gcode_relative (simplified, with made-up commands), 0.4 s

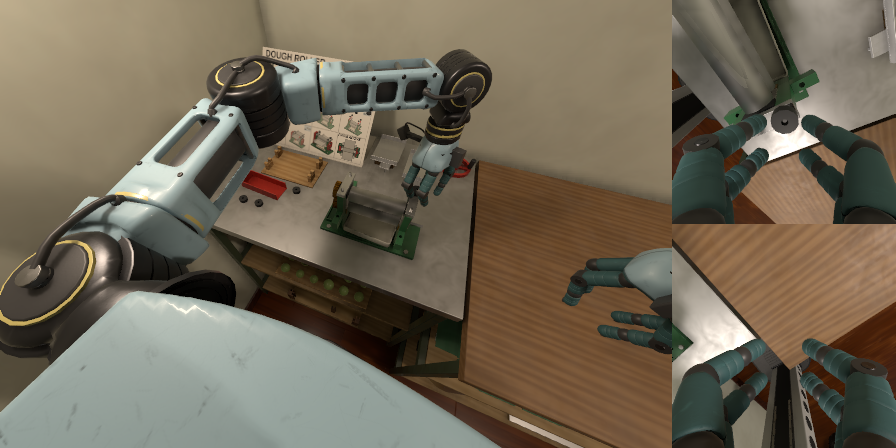R 371 -266 214, 0 0 -100, -51 -86 0, 32, tips 19 -24 131, 19 24 131, -19 24 131, -19 -25 131. L 510 21 178, -4 -11 -99, 93 -36 0, 31, tips 19 23 131, 19 -23 131, -19 -23 131, -19 23 131. Base. Head 29 56. Camera 116 33 556, 49 27 -83, 48 -88 0

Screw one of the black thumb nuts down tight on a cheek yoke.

T1 G91 G1 X0.0 Y0.0 Z0.0 A0.0 B0.0 C0.0 S32.0
T2 G91 G1 X13.2 Y5.4 Z0.1 A0.3 B0.5 C49.9 S30.6
